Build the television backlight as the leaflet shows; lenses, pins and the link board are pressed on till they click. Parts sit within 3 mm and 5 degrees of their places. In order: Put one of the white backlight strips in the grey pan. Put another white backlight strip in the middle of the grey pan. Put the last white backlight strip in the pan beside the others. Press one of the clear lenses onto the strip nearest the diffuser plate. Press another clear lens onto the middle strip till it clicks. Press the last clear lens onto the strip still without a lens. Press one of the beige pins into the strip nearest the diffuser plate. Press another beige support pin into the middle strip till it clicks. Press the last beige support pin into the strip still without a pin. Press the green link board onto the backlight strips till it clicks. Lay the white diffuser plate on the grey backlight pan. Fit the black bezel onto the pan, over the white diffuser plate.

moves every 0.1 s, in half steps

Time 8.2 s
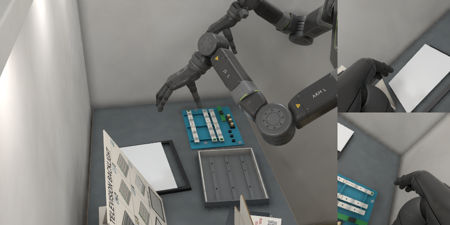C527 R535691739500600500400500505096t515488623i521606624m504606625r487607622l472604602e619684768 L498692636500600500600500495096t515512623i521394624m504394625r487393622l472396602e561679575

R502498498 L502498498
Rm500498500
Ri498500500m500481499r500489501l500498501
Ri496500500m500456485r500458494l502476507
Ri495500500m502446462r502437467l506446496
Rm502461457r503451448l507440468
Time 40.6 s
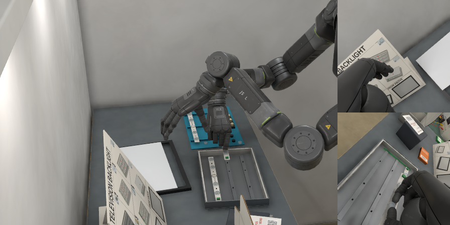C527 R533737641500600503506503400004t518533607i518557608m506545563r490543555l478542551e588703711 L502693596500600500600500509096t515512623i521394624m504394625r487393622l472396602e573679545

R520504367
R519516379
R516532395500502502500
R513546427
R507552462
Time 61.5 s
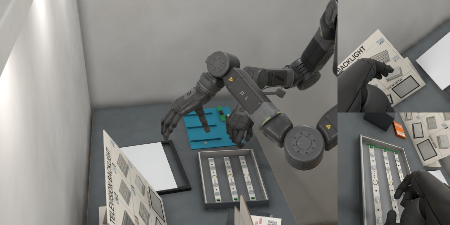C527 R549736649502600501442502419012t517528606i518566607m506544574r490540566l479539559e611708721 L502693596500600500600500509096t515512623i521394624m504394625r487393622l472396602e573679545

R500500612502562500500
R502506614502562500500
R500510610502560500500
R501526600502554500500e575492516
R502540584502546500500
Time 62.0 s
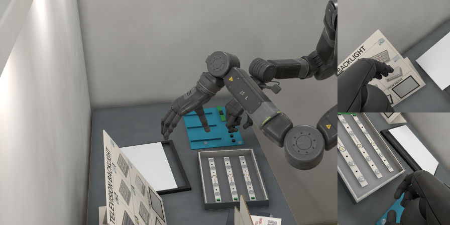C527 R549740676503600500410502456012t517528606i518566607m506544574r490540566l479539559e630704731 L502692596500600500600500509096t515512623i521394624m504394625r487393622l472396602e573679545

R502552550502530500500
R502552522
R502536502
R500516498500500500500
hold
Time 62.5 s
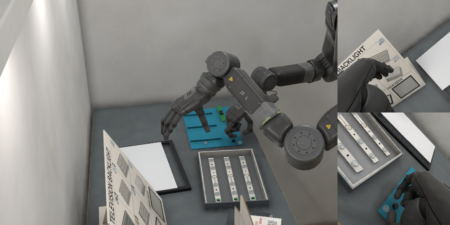C527 R549749681503600500406503465012t517528606i518566607m506544574r490540566l479539559e637705729 L502693596500600500600500509096t515512623i521394624m504394625r487393622l472396602e573679545

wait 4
R500496496
hold
hold
hold
R500508498
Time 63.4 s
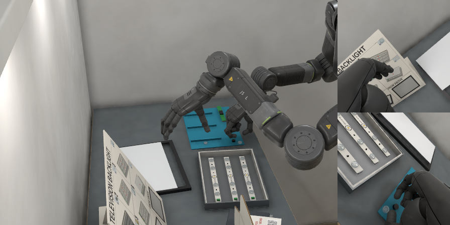C527 R549749680503600500406503465012t517528606i518566607m506544574r490540566l479539559e637705729 L502692596500600500600500509096t515512623i521394624m504394625r487393622l472396602e573679545

R500516500
R502524500502500500500
R502524500
R502522500
R502518500
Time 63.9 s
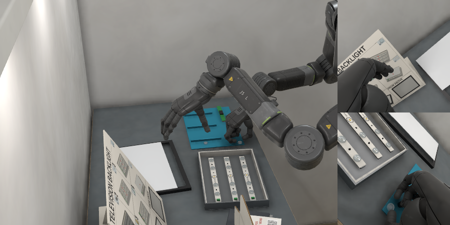C527 R549754681503600501406503465012t517528606i518566607m506544574r490540566l479539559e638706728 L502692596500600500600500509096t515512623i521394624m504394625r487393622l472396602e573679545

R502514498
R500510498
R500506498
hold
hold
Rt500505500i500496501
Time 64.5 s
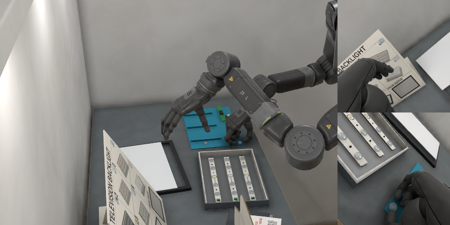C527 R548756681502600501406503465011t517528606i518565607m506544574r490540566l479539559e638707727 L502692596500600500600500509096t515512623i521394624m504394625r487393622l472396602e573679545

hold
hold
R504502500t500502500i500495500
Rt500502500
Rt500502500i500495500
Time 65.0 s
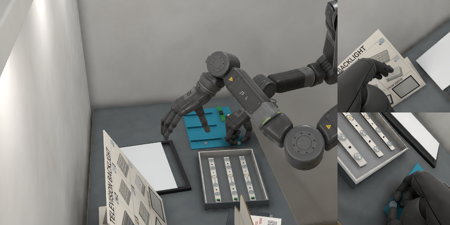C527 R548756681502600501406502465003t517534606i518560608m507544574r490540566l479539559e638707727 L502693596500600500600500509096t515512623i521394624m504394625r487393622l472396602e573679545

Rt500502500i500495500
Rt501500500i500500501
Rt501500499i501498499m500500499
Rt501502498i501497498m500500497r500500498l500500498
R504500500r500500497
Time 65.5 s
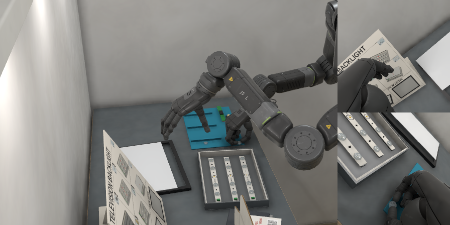C527 R548756681502600501406502465002t518534606i519559607m507544572r490540565l479539558e638706727 L502692596500600500600500509096t515512623i521394624m504394625r487393622l472396602e573679545

R504496498t500504499i500496499m500500497r500500497l501500497
R504490498t500504498i500495498m500500497r500500497
R502484498t500505498m500500497r500500497l501501498
R500478500t500506497i501494497m500500497r500500497l500500498
R500476500m500500497r500500497l500500498
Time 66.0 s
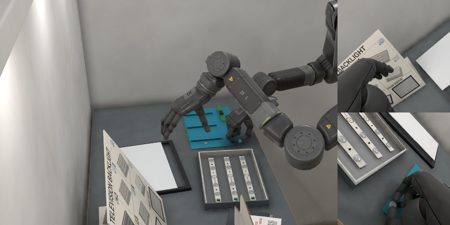C527 R549753681503600501406503465002t518534606i518559608m507544568r490540560l479540555e638706728 L502692596500600500600500509096t515512623i521394624m504394625r487393622l472396602e573679545

R500462496500498500500m500500497l500500498
R499440492500496500500m500500497r500501498l500501498
R488424473500484500500
R472428444500464500500m500501498r500501498l500501498
R462448417500446500500
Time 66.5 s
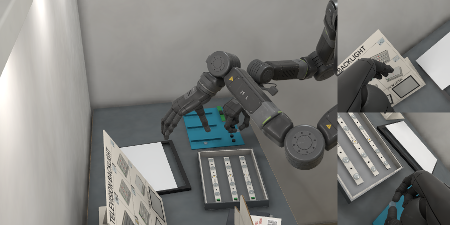C527 R545739674502600502413503451002t518534606i518559608m507544564r490541557l478541552e629704731 L502692596500600500600500509096t515512623i521394624m504394625r487393622l472396602e573679545

R455468406500438500500
R455484402500438498500r500501499l500501499e393506460
R455494400500438500500e396506446
R455498400500436500500e398502438
R455498402500436500500e399496434
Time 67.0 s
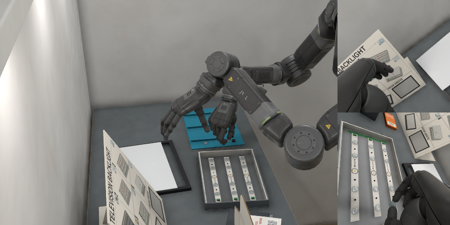C527 R534737651502600503450504414003t518534606i518559608m507545563r490542556l478542551e603705721 L502693596500600500600500509096t515512623i521394624m504394625r487393622l472396602e573679545

R455500404498438500500
R457504403498438500500
R459514407498440502500
R462526417500446502500
R472542438500460502500
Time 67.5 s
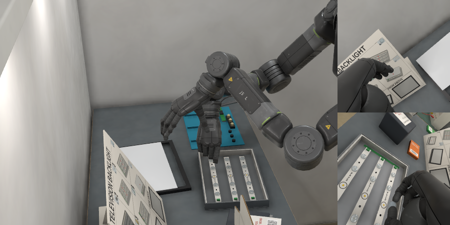C527 R523741629500600503496503400003t518534606i518559608m507545563r490542556l478542551e581701702 L502693596500600500600500509096t515512623i521394624m504394625r487393622l472396602e573679545

R487552465500476500500
R497544490
R500524500
R502506502
hold
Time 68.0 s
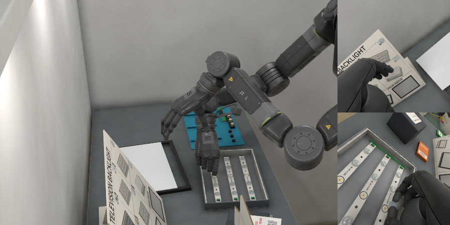C527 R522748626500600503503503400003t518534606i518559608m507545563r490542556l478542551e578701696 L502692596500600500600500509096t515512623i521394624m504394625r487393622l472396602e573679545

hold
hold
hold
R502498502
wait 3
R502500500
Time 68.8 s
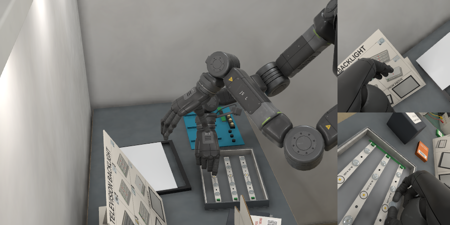C527 R522748626500600503503503400003t518534606i518559608m507545563r490542556l478542551e579701696 L502693596500600500600500509096t515512623i521394624m504394625r487393622l472396602e573679545

R502504502
R504508502
R504510502498500502500
R504508502
R504508502
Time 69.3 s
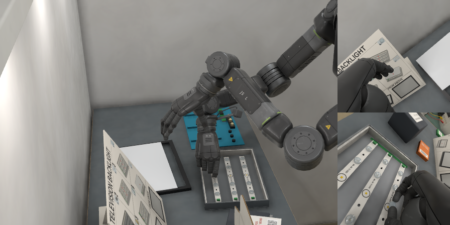C527 R522751627500600502503502400003t518534606i518559608m507545563r490542556l478542551e580702696 L502693596500600500600500509096t515512623i521394624m504394625r487393622l472396602e573679545

R502508500
R502508500
R502508500
R502508500
R502508500
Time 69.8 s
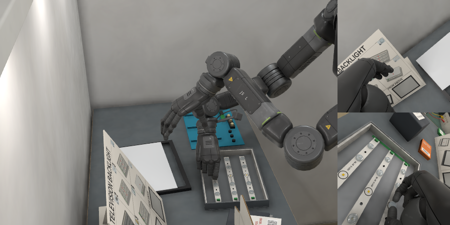C527 R523753627500600502503503400003t518534606i518559608m507545563r490542556l478542551e580702696 L502693596500600500600500509096t515512623i521394624m504394625r487393622l472396602e573679545

R502508500
R504508502
R504508502
R506508504
R506510504
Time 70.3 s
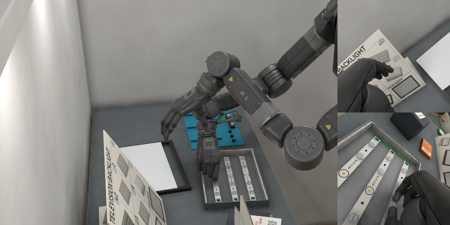C527 R523754627499600502503502400003t518534606i518559607m507545563r490542556l478542551e581703696 L502692596500600500600500509096t515512623i521394624m504394625r487393622l472396602e573679545

hold
hold
R506512504
R508516505
R508518505
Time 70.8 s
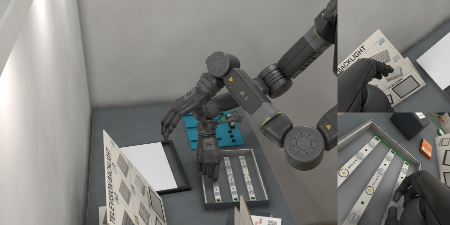C527 R522755627499600502503502400003t518534606i518559607m507545563r490542556l478542551e581703696 L502693596500600500600500509096t515512623i521394624m504394625r487393622l472396602e573679545

R510520507
R510522507
R510524507
hold
R510524507
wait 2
R510510507t500503499i500496499
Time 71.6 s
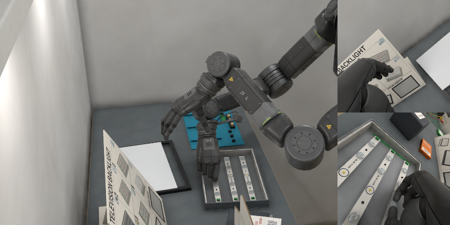C527 R522755627499600501503501400003t518534605i518559606m507545563r490542556l478542551e581703696 L502692596500600500600500509096t515512623i521394624m504394625r487393622l472396602e573679545

R512498507t500500501i500499500
R510496507t500499500i500501500
Rt500498500i500502500
Rt500497500i500502500
Rt500496500i500502499
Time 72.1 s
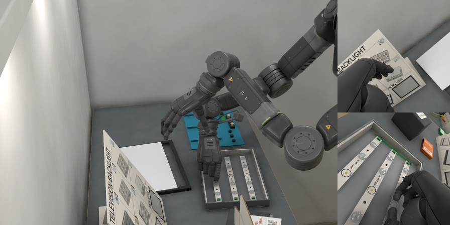C527 R524755628500600502503502400006t518532605i518562607m507545563r490542556l478542551e581703697 L502692596500600500600500509096t515512623i521394624m504394625r487393622l472396602e573679545

R502494500i499502499
R502490500t500498500i500502500m500499502r500499502l500499501
R500484500m500499504r500500503l500499503
R502482500t500499501i500501501m500500506r500499503
R502478500m500500506r500499506l501498505
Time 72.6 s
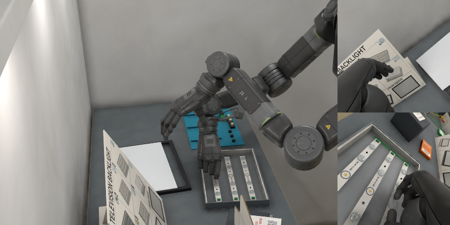C527 R524752628500600503503503400010t518529606i518564607m507544568r490541559l478541553e581703697 L502693596500600500600500509096t515512623i521394624m504394625r487393622l472396602e573679545

R502474500t500499501i500501501m500500506l501499503
R500452506500504500500l500501503
R501434514500512500500r500500502l500500503
R497432538500530500500m500500501r500500502l500500502
R495450562500548500500r500500502
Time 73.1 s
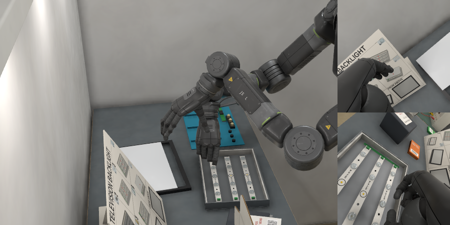C527 R523741631500600503494503400011t518529606i518565608m507544573r490540564l478540558e581701702 L502693596500600500600500509096t515512623i521394624m504394625r487393622l472396602e573679545

R494468578500560500500l501500501
R494480582500564500500l501499501
R494490580500564498500
R492496580500564498500
R492498578500564500500
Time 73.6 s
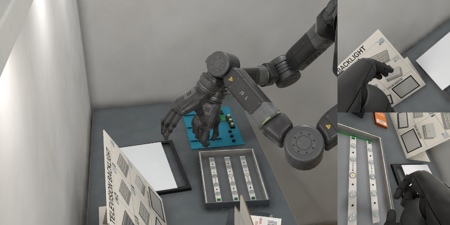C527 R521737652502600502441503419011t518529606i518565608m507544574r491540566l479539559e592703716 L502693596500600500600500509096t515512623i521394624m504394625r487393622l472396602e573679545

R494498578500564500500e552514526
R494500578500564500500
R494502578500564500500
R492506578500564500500
R494512576500562500500
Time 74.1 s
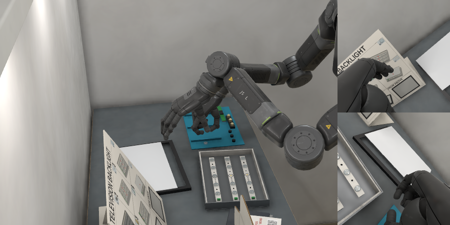C527 R519738671502600500408502461011t518529606i518565608m507544574r491540566l479539559e604706721 L502692596500600500600500509096t515512623i521394624m504394625r487393622l472396602e573679545

R495524572502558500500
R495534562502550500500
R497546540502532500500
R501552518500516500500
R502536504
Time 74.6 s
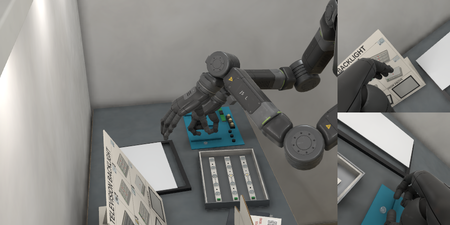C527 R518748682503600499401503490011t518529606i518565608m507544574r491540566l479539559e611709719 L502693596500600500600500509096t515512623i521394624m504394625r487393622l472396602e573679545

hold
hold
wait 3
R500496496
hold
hold
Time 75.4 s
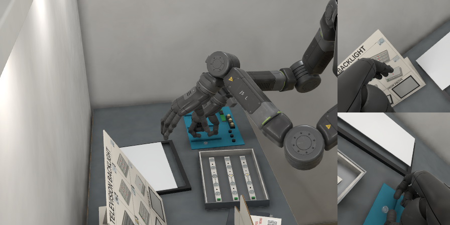C527 R518749682503600500401503490011t518529606i518565608m507544574r491540566l479539559e611710718 L502693596500600500600500509096t515512623i521394624m504394625r487393622l472396602e573679545

hold
R504506498
R504516498502500500500
R504524498
R504524500
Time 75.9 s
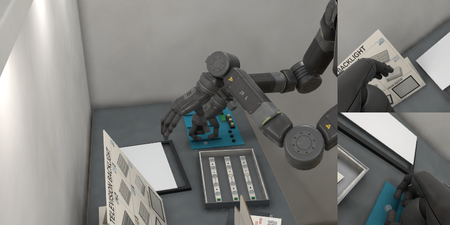C527 R518752682503600500401503490011t518529606i518565608m507544574r491540566l479539559e612710718 L502693596500600500600500509096t515512623i521394624m504394625r487393622l472396602e573679545

R504522500
R502518500
R502514498
R502510498
hold
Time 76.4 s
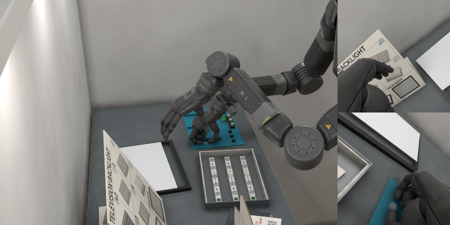C527 R518756682502600500401502490011t518529606i518565607m507544574r491540566l479539559e613711717 L502693596500600500600500509096t515512623i521394624m504394625r487393622l472396602e573679545

Ri499501500
Ri499501501
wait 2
Rt500505500i500496501
hold
Ri501495501
Rt500502500i501495500
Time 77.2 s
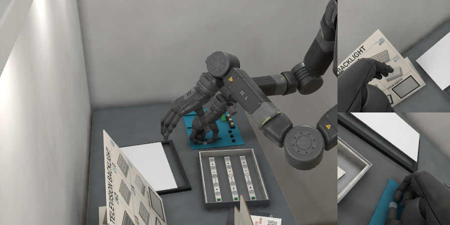C527 R518756682502600500401502490005t518533606i518562608m507544574r491540566l479539559e613711717 L502693596500600500600500509096t515512623i521394624m504394625r487393622l472396602e573679545

Ri501495500
Rt500502500i500495500
Rt500498500i500499500
Rt500501499i500498499
Rt501503498i501497498m500500498r500500498l500500498
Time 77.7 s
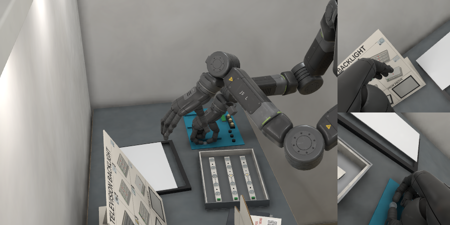C527 R518756682502600500401502490003t517533606i518558608m507544574r491540566l479539559e613711717 L502693596500600500600500509096t515512623i521394624m504394625r487393622l472396602e573679545

Rt500503498m500500497r500500497
R504500500t500503498i500496498m500500497l500500497
R504496498t500504498i500495498m500500497r500500497
R504490498m500500497r499500497l500501498
R504482498t500505498i501494498m500500497l501501498
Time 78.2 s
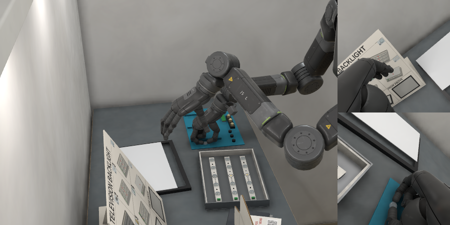C527 R519756682503600500401503490002t518534606i518558608m507544569r490540561l479539556e613711717 L502693596500600500600500509096t515512623i521394624m504394625r487393622l472396602e573679545

R502478500t500506497i501493497m500500497r500500497l501501498
R502476500
R502462498t501507497m500500497r500501497l500500498
R503436492500496500500
R508424475500482500500
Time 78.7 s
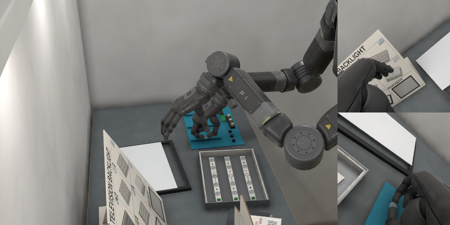C527 R519748682503600500401503489002t517533607i518558608m507544565r490541558l479540553e612710719 L502693596500600500600500509096t515512623i521394624m504394625r487393622l472396602e573679545

R516432449500460500500m500501498r500501499l500501499
R523450428502444500500
R526468418502436500500
R526482414500436498500r499501499l500501499
R526492416498436498500
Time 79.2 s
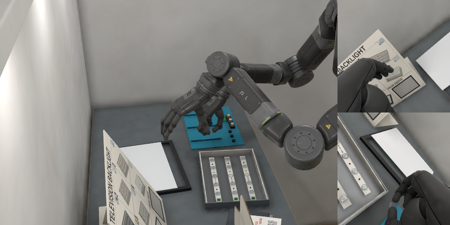C527 R523737666502600503414503449003t518533607i518558608m507545563r490542556l478542551e605706721 L502693596500600500600500509096t515512623i521394624m504394625r487393622l472396602e573679545

R526496418498436500500
R528498418498436500500
R528498416500436500500
R528500418500436500500
R526502416500436500500
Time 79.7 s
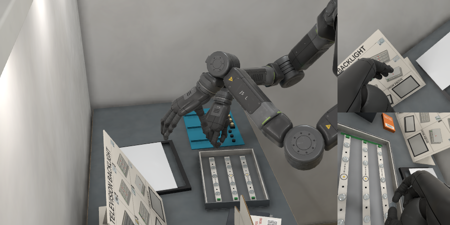C527 R530737646501600503452504412003t518533607i518558608m507545563r490542556l478542551e595704717 L502693596500600500600500509096t515512623i521394624m504394625r487393622l472396602e573679545

R526506418500436500500
R526514420500440500500
R523526430498444500500
R518538445498458500500
R512550469500474500500
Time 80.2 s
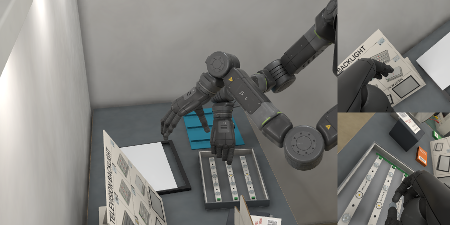C527 R534741629500600503496503400003t518533607i518558608m507545563r490542556l478542551e585703705 L502693596500600500600500509096t515512623i521394624m504394625r487393622l472396602e573679545

R507544488500490500500
R504524498
R502506500
hold
hold
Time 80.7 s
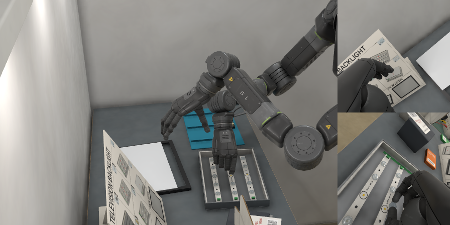C527 R535748627500600503503503400003t518533607i518558608m507545563r490542556l478542551e586704703 L502693596500600500600500509096t515512623i521394624m504394625r487393622l472396602e573679545

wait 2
R502500500
R502504502
R504508502
R504508502
R504508502
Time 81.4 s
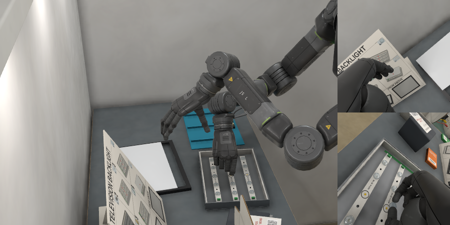C527 R536750627500600503503503400003t518533607i518558608m507545563r490542556l478542551e586705704 L502693596500600500600500509096t515512623i521394624m504394625r487393622l472396602e573679545

R502506502
R504508502
R504508502
R504508500
R502506500
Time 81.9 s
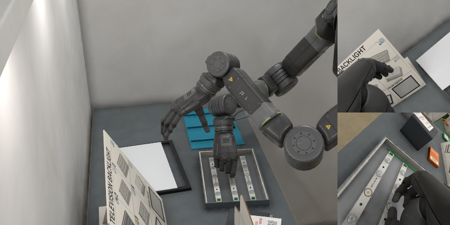C527 R536752628500600503503503400003t518533607i518558608m507545563r490542556l478542551e587705704 L502693596500600500600500509096t515512623i521394624m504394625r487393622l472396602e573679545

R502506498
R502508500
R502508500
R502508502
R504508502
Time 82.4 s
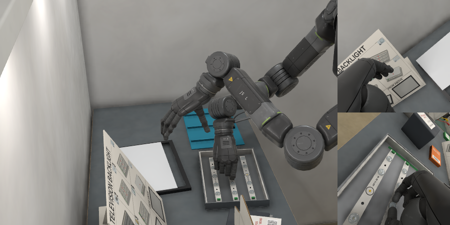C527 R536754628500600503503503400003t518533607i518558608m507545563r490542556l478542551e588705703 L502693596500600500600500509096t515512623i521394624m504394625r487393622l472396602e573679545

R504510502
R504512504
R506516504
R506516504
R506518506
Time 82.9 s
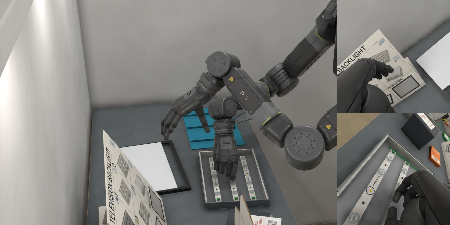C527 R536755627499600502503502400003t518533606i518558607m507545563r490542556l478542551e588706704 L502692596500600500600500509096t515512623i521394624m504394625r487393622l472396602e573679545

R506520506
R506518504502500498500
hold
R506518504
hold
R506512504t500503499i500496499
R506502504t500500501i500499500
R506496504t500499500i500501500
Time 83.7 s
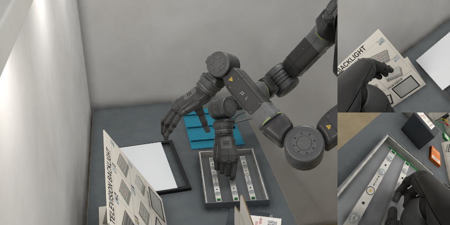C527 R536755628500600502503502400003t518534606i518559607m507545563r490542556l478542551e588706704 L502693596500600500600500509096t515512623i521394624m504394625r487393622l472396602e573679545

R506496504t500498500i500502500
Rt500497500i500502500
R504496502t500496500i500503500
R502494500i499504499
R500490500i499503499e502502496
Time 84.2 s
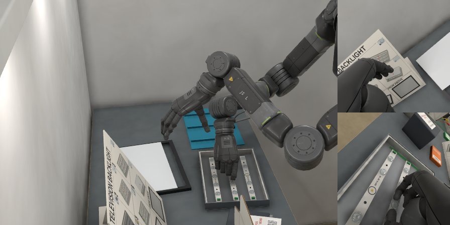C527 R537754628500600503503503400010t518529606i518564607m507545563r490542556l478542551e588706704 L502692596500600500600500509096t515512623i521394624m504394625r487393622l472396602e573679545

R500486500m500500501
R502484500i500501500m500499505r500498503l500500503
R502482498i500501501m500498507r500498506l501498505
R502478498m500499507l501497506
R502464502m499500506l500499503
